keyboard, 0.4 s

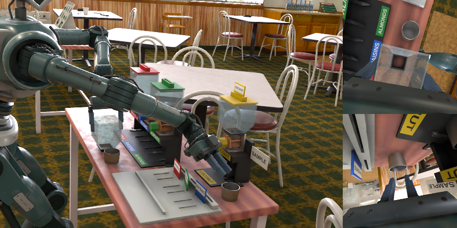R 218 582 1220, 65 58 -49, 60 -1 80, 26. L -200 576 1515, 12 96 -24, -90 0 -43, 100. Base. Camera 667, 3 31 95, 100 -8 0

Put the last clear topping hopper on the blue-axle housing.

L> r3 x15
